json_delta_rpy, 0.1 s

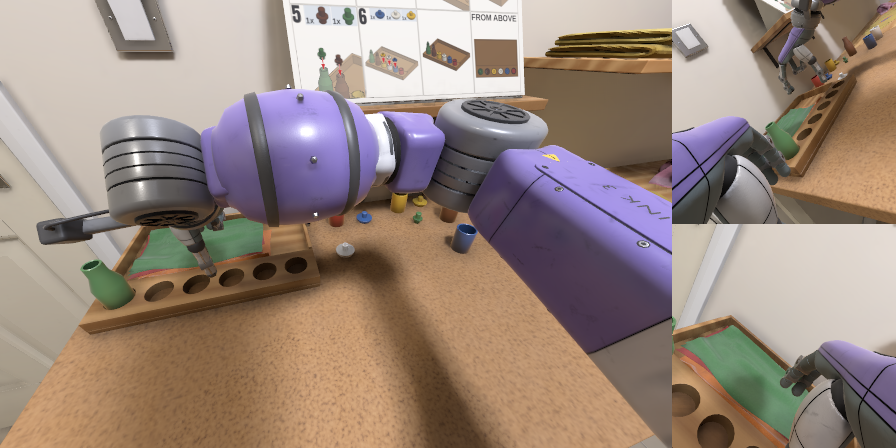R 555 90 116, 17 3 -99, 98 14 17, 85, tips 14 -3 124, 24 97 126, 6 97 125, -10 40 66. L 414 389 98, 24 -24 -94, -66 67 -35, 51, tips 15 -14 124, 21 -80 125, 4 -80 125, -13 -81 122. Base. Head -17 36. Camera 215 -26 370, 77 -24 -59, -29 -96 0

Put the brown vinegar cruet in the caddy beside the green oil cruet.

{"right": {"position": {"x": -3.5, "y": -17.4, "z": 1.1}, "rotation": {"roll": -0.1, "pitch": 0.0, "yaw": -0.8}, "grip": 0.90, "thumb": {"thumb_x": 0.9, "thumb_y": -1.6, "thumb_z": -0.1}}}
